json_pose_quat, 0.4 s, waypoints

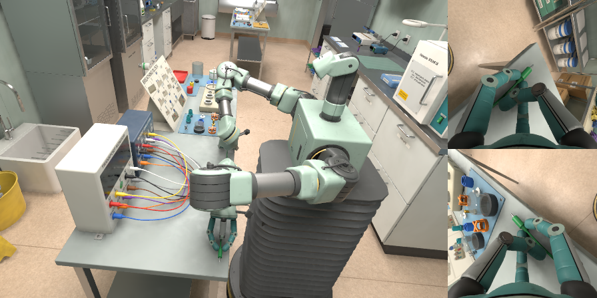R 339 -297 866, -4 -69 -72, 4 72 -70, 21, tips 0 28 103, 12 6 146, -13 6 146. L 340 280 866, 0 69 -72, 0 72 69, 21, tips 0 -28 103, 12 -5 146, -13 -6 146. Base. Camera 357 798 1614, 0 -82 -58, -100 -6 7
{"right": {"position": [0.339, -0.297, 0.866], "rotation": [0.010, -0.027, -0.926, 0.375], "gripper": 0.021, "thumb": [0.000, 0.028, 0.103], "index": [0.012, 0.006, 0.146], "middle": [-0.013, 0.006, 0.146]}, "left": {"position": [0.340, 0.280, 0.866], "rotation": [0.001, 0.003, -0.928, -0.373], "gripper": 0.021, "thumb": [0.000, -0.028, 0.103], "index": [0.012, -0.005, 0.146], "middle": [-0.013, -0.006, 0.146]}, "base": [0.000, 0.000, 0.000]}

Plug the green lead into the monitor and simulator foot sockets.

{"right": {"position": [0.338, -0.297, 0.864], "rotation": [0.010, -0.025, -0.927, 0.375], "gripper": 0.034, "thumb": [0.000, 0.029, 0.102], "index": [0.018, 0.016, 0.150], "middle": [-0.015, 0.016, 0.149]}, "left": {"position": [0.340, 0.281, 0.864], "rotation": [0.002, 0.002, -0.928, -0.373], "gripper": 0.011, "thumb": [0.000, -0.029, 0.103], "index": [-0.006, 0.002, 0.137], "middle": [0.006, 0.001, 0.137]}}
